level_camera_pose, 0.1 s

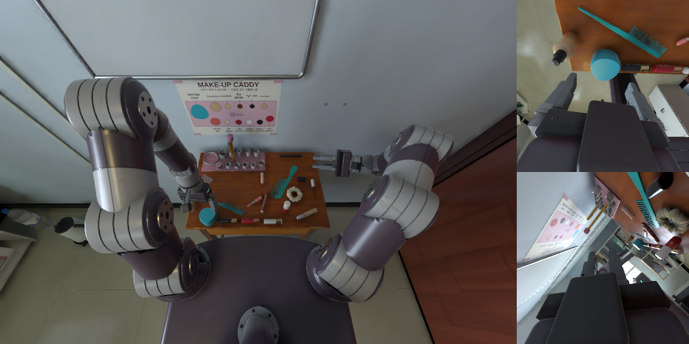R 228 608 439, -94 24 25, 3 77 -64, 23. L -211 663 268, 3 98 -19, 99 -5 -13, 92. Base. Head 0 57. Camera 1540, 0 84 54, 100 0 0
R557652360406524525503577436023 L447666317503598481599495487092 B500500500 E500500

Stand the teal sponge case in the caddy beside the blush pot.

L447669317508597476597498523092 E501500
